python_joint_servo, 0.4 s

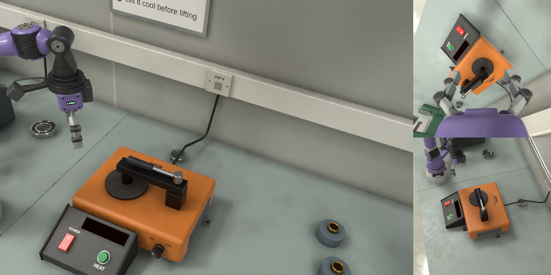R joints 19 3 80 0 98 -18, 266 -89 286, 0 0 -100, 0 100 0, 82. Camera 228 -718 777, 39 68 -62, 91 -40 12
arm.servo_j([0.324, 0.050, 1.389, -0.002, 1.702, -0.322])
arm.gripper.move(0.082)

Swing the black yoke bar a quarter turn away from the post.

arm.servo_j([0.337, 0.097, 1.378, 0.001, 1.665, -0.312])
arm.gripper.move(0.042)
